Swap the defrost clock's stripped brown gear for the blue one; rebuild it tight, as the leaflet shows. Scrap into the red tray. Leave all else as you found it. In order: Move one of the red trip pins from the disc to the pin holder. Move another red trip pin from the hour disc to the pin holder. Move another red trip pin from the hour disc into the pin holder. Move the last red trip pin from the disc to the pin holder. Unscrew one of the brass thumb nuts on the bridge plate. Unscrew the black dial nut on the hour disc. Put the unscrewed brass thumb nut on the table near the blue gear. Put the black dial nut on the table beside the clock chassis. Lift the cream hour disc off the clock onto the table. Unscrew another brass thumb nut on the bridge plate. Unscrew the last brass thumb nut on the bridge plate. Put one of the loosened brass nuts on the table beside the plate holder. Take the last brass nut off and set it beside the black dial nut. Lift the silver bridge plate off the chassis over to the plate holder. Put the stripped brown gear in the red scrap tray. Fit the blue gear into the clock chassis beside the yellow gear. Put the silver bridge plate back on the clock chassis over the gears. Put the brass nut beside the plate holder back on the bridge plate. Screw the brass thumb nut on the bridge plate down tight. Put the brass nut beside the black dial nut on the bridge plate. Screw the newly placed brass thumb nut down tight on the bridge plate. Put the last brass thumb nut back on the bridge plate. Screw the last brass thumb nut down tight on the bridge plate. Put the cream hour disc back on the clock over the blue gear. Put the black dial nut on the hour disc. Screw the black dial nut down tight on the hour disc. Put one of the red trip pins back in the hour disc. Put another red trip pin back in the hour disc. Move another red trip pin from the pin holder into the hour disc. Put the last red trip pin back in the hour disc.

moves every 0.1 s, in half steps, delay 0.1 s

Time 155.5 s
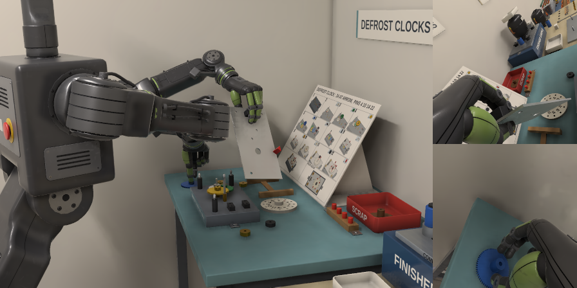C514 R476622641500600505502495600031t515524625i524570625m506570625r490540566l478539559e492558541 L520576628522594475434533568000t515462623i523448623m507448622r489457556l478458551e430559631

R499502496500500500500t500506500i500495500m500496500 L497496497t501483494m499507496
R499498496500498500500
Ri500495500m500495500
R501496496500498500500t500505500i500495500m500495500
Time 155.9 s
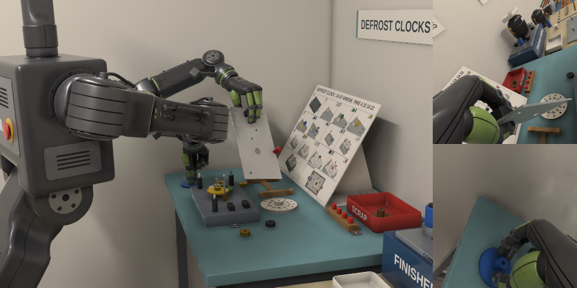C514 R476623641500600505501495600022t515529625i524565625m506566625r490540566l478539559e492559542 L520576628522594475434533568000t515462623i523448623m507448622r489457556l478458551e430559631

R499498498500496500500t500504500i500495500m500495500 Lm498508495
Rt500505500i500495500m500495500
R499496496500496500500t500505500i500495500m500495500
R499496496t500500499i500499500m500495500
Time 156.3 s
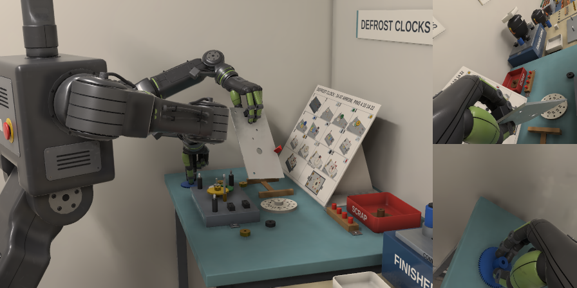C514 R476623641500600505499495600012t515533625i524561626m506560625r490540566l478539559e492559542 L520576628522594475434533568000t515462623i523448623m505448622r489457556l478458551e430559631

R501496496500498500500t500499499m500495500
R499498496500496500500t501508498i499495499m500498499
Rt502517496i499492498m500497498r500500497l501500498
Rt501516496i499493498 Li498506498m500509495
